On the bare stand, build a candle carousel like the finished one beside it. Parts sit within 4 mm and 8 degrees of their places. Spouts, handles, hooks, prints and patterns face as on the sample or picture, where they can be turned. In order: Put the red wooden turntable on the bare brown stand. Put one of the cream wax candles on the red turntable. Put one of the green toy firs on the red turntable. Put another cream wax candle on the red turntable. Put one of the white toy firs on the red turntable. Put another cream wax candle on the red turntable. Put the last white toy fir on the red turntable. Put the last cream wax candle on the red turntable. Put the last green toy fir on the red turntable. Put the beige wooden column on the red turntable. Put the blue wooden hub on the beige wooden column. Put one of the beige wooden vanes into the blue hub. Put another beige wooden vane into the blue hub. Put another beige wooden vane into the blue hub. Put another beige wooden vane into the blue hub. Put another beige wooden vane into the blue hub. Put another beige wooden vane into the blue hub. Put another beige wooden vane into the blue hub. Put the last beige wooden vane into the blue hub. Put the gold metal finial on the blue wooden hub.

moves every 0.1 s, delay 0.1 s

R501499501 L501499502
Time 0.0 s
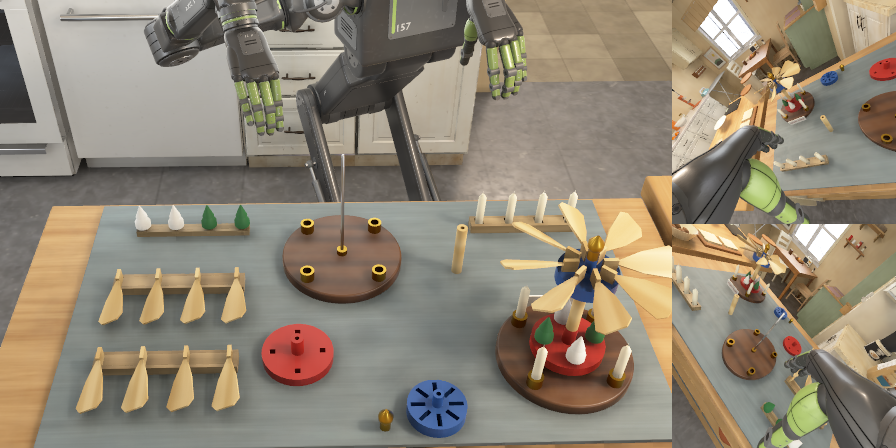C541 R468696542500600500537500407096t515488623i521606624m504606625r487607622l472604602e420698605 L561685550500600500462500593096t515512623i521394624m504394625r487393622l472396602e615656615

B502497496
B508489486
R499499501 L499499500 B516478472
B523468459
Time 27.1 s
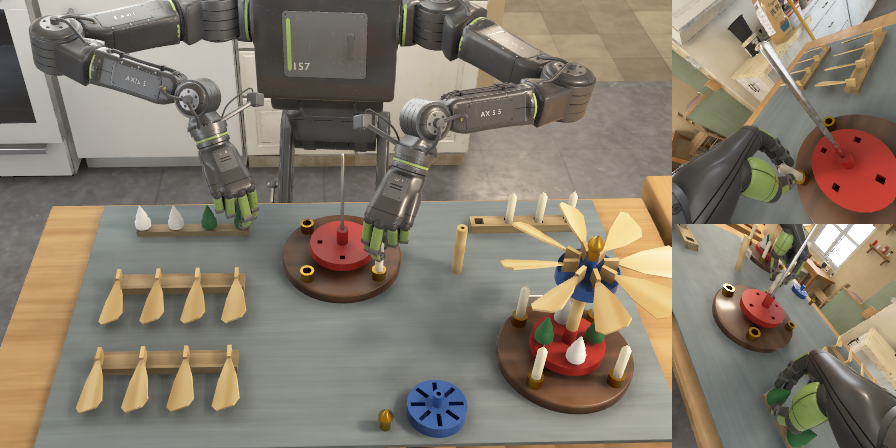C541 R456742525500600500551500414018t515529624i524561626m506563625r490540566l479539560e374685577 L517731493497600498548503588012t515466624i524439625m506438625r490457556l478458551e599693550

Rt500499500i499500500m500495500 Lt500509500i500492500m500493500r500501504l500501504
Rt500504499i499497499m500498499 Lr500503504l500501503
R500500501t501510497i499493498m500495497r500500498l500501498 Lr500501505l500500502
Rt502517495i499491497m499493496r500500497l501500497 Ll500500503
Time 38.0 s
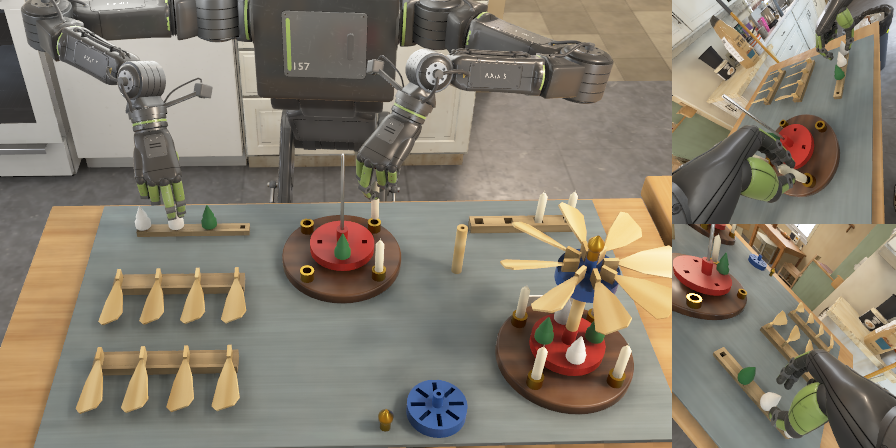C541 R427736524500600500527500404032t515523624i524570625m506570625r490540566l478539560e364687600 L517725523499600499569502573005t515463624i524445626m506443625r490457556l478458550e609689559

L501506502
L501506501
L501506501
L500507501
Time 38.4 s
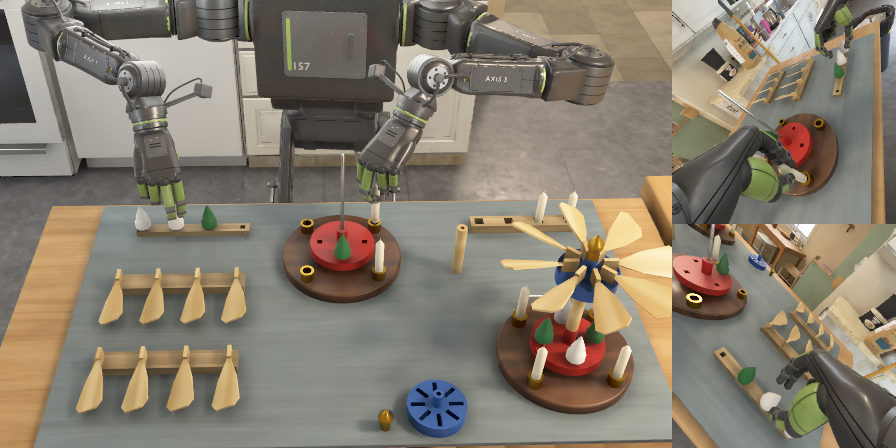C541 R427736524500600500527500404032t515523624i524570625m506570625r490540566l478539560e364687600 L517727523498600497569503573005t515463624i524445626m506443625r490457556l478458550e609691560

L500507501
hold
hold
hold
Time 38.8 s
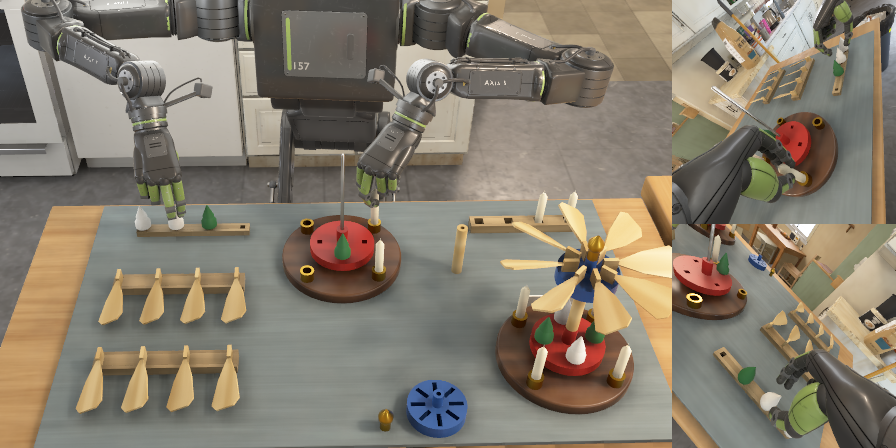C541 R427736524500600500527500404032t515523624i524570625m506570625r490540566l478539560e364687600 L517729523498600497569504573004t515463624i524445626m506443624r490457556l478458550e609692560

R499504500 L501505501
R498509500 L501507501
R499512501 L502509501
R500513501 L502510501
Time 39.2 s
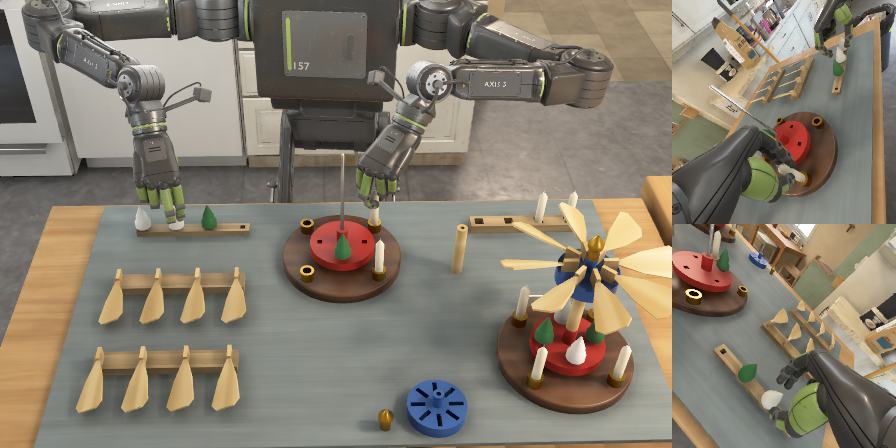C541 R426739524500600500527500404032t515523624i524570625m506570625r490540566l478539560e364688600 L517730523498600497569504573004t515463624i524445626m506443624r490457556l478458550e609692560

R501510500 L501510501
R501506500 L501509501
L501507501
hold
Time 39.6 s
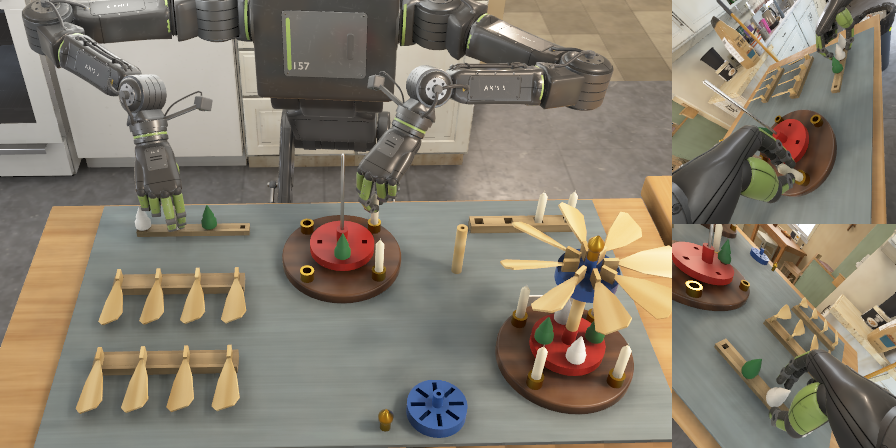C541 R426742524500600500527500404032t515523624i524570625m506570625r490540566l478539560e364689600 L517732523498600496569504573004t515463624i524445626m506442624r490457556l478458550e609693560

L501503501t503487496i497509496m500506498
L501500501
L501500501
L501500501
hold
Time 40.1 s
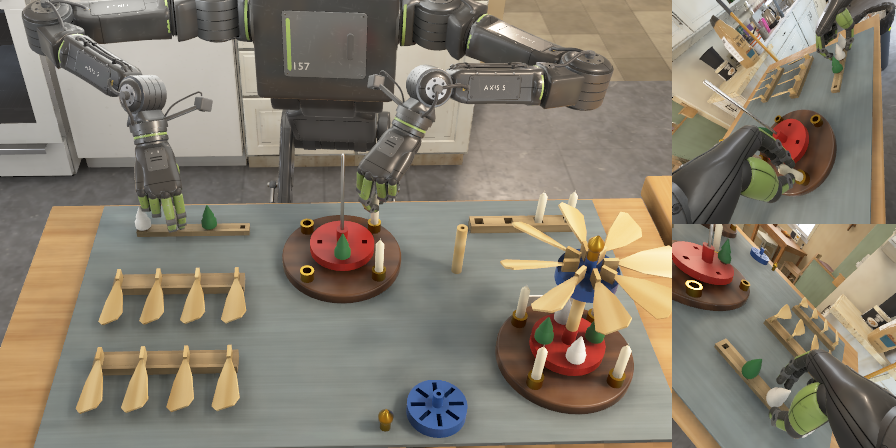C541 R426742524500600500527500404032t515523624i524570625m506570625r490540566l478539560e364689600 L517732523498600497569503573005t515463624i524445625m506442625r490457556l478458550e609693560

hold
Rt500504500i500495500m500495500 Lt501493498i499505498m500503499
Lt500501500i500501500m500501500
Ri500495500m500495500 Lt500502500i500498500m500498500
Rt500503500i500495500m500495500 Lt500504500i500496500m500496500
Rt500503500i500495500m500495500 Lt500510500i500488500m500489500r500501502l500501501
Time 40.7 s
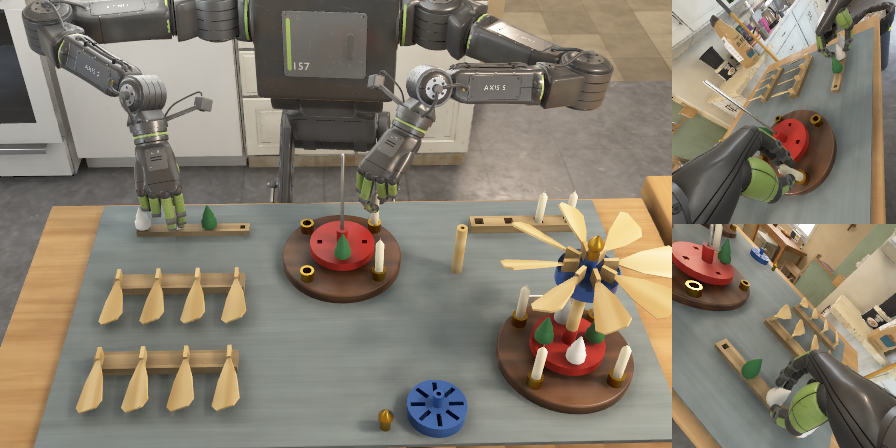C541 R426742524500600500527500404023t515527624i524565625m506565625r490540566l478539560e364689600 L517732523498600497569503573008t514465624i524443626m506441625r490457556l478458550e609693560

Rt500503500i500495500m500495500 Lt500512500i500484499m500485500r500502506l501502505
Rt500503500i500495500m500495500 Lt500509500i500489500m500492500r500501504l500501504
Rt499500500i500499500m500499500 Li500496500r500501503l501502504
Rt500506498i499497498m500497498r500500499l501501499 Lr500501505l500501504
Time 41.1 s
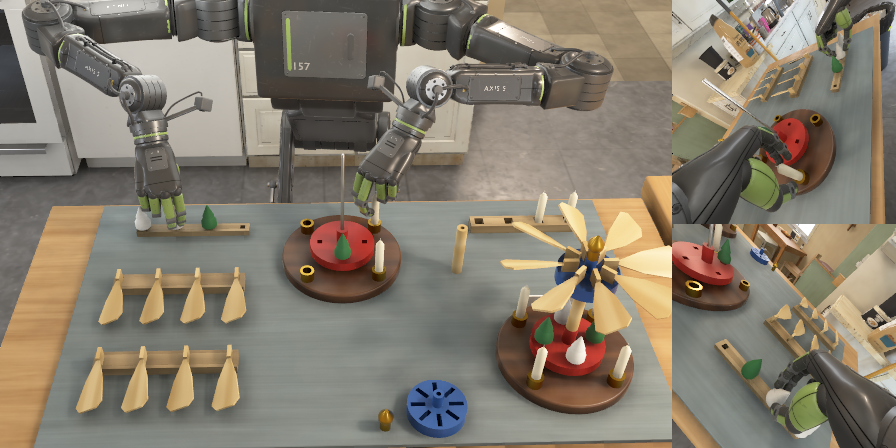C541 R426742524500600500527500404017t515528624i524560626m506561626r490540566l478539560e364689600 L517732523498600498569503573033t514476624i524428625m506428625r490459560l478460555e609693560

Rt501512497i499495498m499495497r500500497l501500497 Ll501501504
Rt502516495i499493497m499493496 Lr500500504
Rt501514496m499492496r500500497l501500497 Ll500500502
R501492501i499492498m500491496r500500497l501501497e500495500 L501492501l500500501e500493499
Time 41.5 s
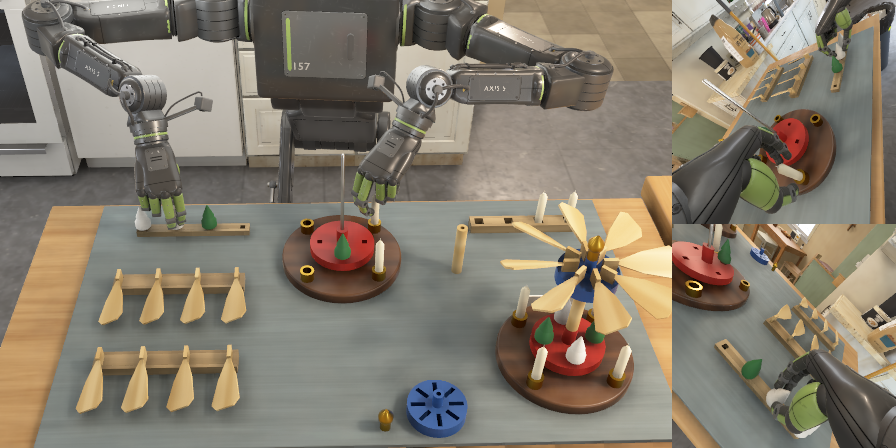C541 R426742524500600500527500404015t515531624i524559625m506561625r490540563l479539557e364689600 L517732523498600497569503573033t514477624i524429625m506429625r490460565l479461559e609693560

R501479500499500500500m500490496e501491500 L501480501
R508467496499502501500r500500497l500500498 L505470502500501500500
R521461490499504502500t502513497m500492497r500501497l500500498 L514467504500503500500
R535462484498505502500 L528471505500505500500
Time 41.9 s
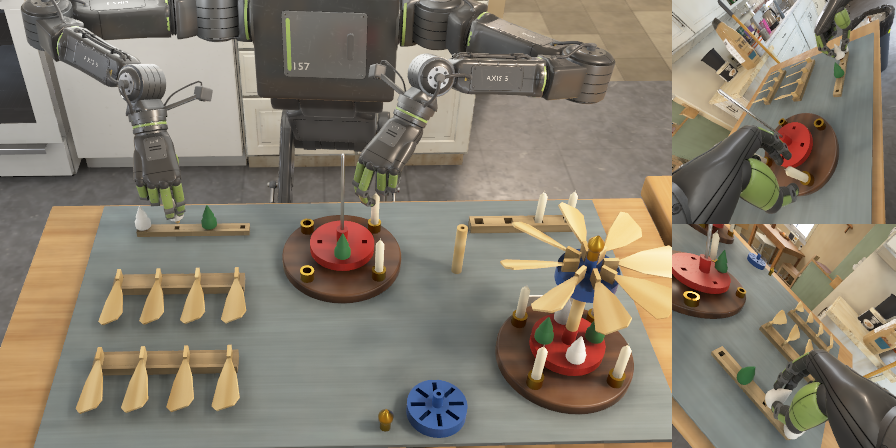C541 R428733523499600499525499403013t515531623i524558625m506559625r490540560l479540554e366683595 L518723523498600497570503572033t514477624i524429625m506429625r490460566l478461559e611688562

R546470483498506503500t502514496m500493497r500501498l500501498 L543479507501507500500
R553479485497507503500 L553487509501509500500
R556486488497507503500e542476446 L556493509501510500500
R557493490497507502500i498493497r499501499l500501499e546478450 L556498509500512500500
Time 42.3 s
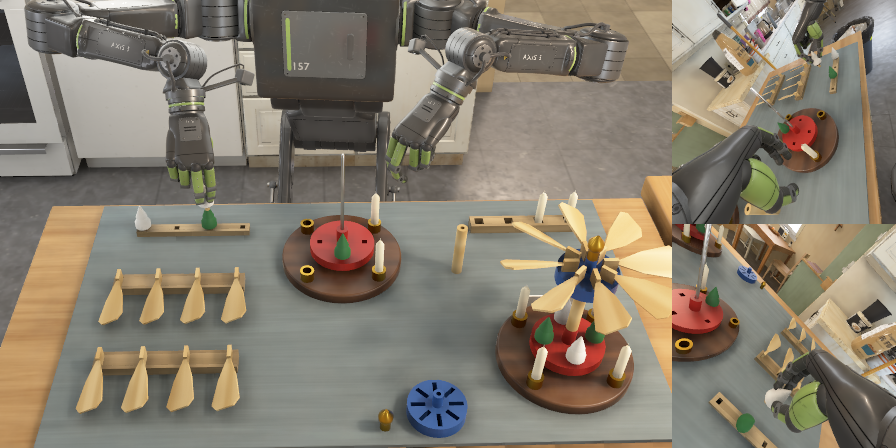C541 R449721515495600496516496401013t515531624i524559625m506559625r490541557l479540552e380674572 L538715526498600498577502564033t514477624i524429625m506429625r490460566l478461559e623688581

R557498491497506502500e553483453 L555501507500513499500
R557501492497506502500e557488457 L555503506501513499500
R557503491498506502500r500501499e560491463 L554505504501513499500
R553506490498504501500 L554507503500513499500
